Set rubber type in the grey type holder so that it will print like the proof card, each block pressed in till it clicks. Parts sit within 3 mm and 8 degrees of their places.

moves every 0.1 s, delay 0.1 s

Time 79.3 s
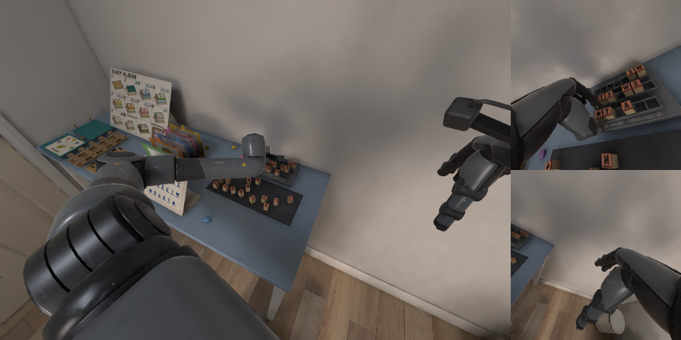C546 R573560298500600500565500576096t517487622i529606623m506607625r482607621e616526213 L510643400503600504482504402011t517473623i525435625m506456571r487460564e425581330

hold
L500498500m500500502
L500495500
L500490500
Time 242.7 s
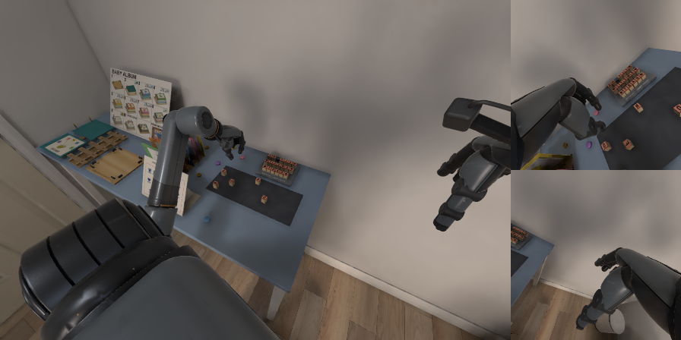C546 R573560298500600500565500576096t517487622i529606623m506607625r482607621e616525213 L484612389507599513438514423011t516473624i525434625m506456575r487460567e437617299

L529460502521517488500e488495501
L531454499523517485500e487495500
L530447497525516482500e486493500
L527441494525514480500e485492501
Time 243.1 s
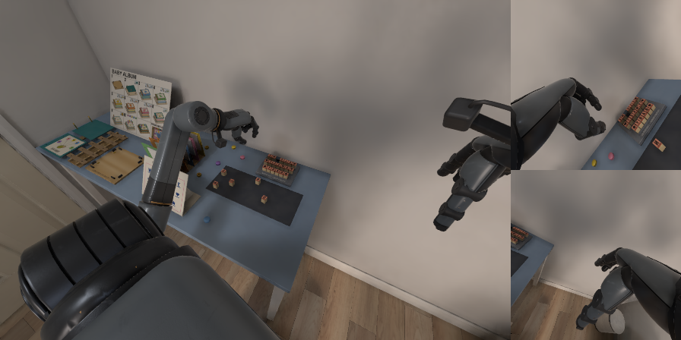C546 R573560298500600500565500576096t517487622i529606623m506607625r482607621e616525213 L498593391531587539427548451011t516473624i525434625m506456575r487460567e431614300

L521438492523511478500e485492501
L514436492521508476500e485491501
L506437494518504475500e485490500
L497442499514499475500e486490500
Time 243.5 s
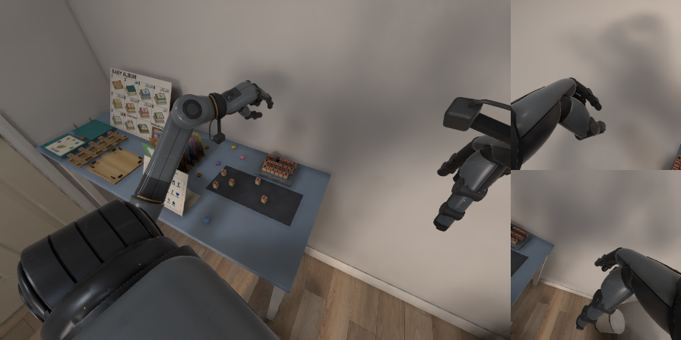C546 R573560298500600500565500576096t517487622i529606623m506607625r482607621e616525213 L507565388562555556443581483011t516473624i525434625m506456575r487460567e424609301

L490450505510495475500e486491500
L484459511505492477500e488491501
L479470517500490480500e489491501
L478481521497488484500e491492501
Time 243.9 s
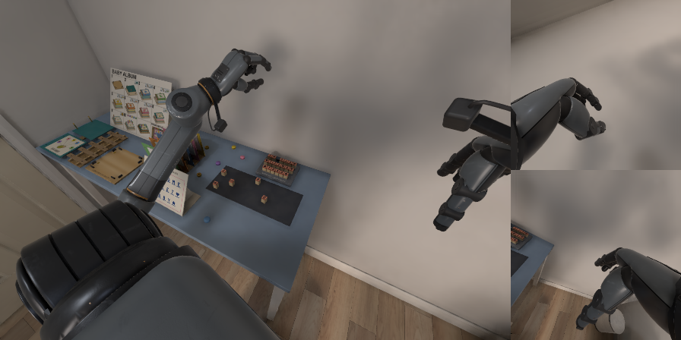C546 R573560298500600500565500576096t517487622i529606623m506607625r482607621e616525213 L503543391571525566475596490011t516473624i525434625m506456575r487460567e418604302

L478493524494487487500
L480501524491487490500e492492501
L482507522490489493500e491491501
L486511518490490496500e493493500
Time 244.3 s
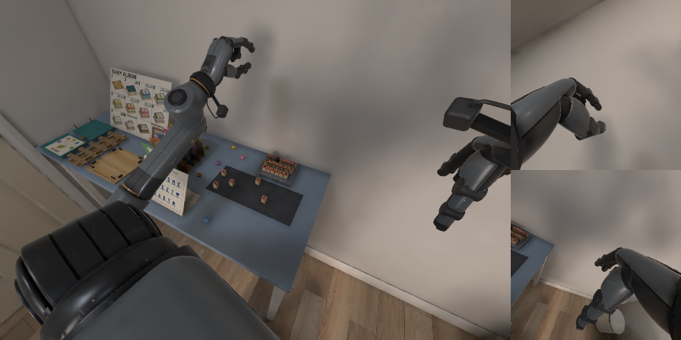C546 R573560298500600500565500576096t517487622i529606623m506607625r482607621e616525212 L493541401563522575495597476011t516473624i525434625m506456575r487460567e414600302

L489511515492492498500e496495500
L492510511493494499500e496496500
L495507506496496500500
L498503502498498500500
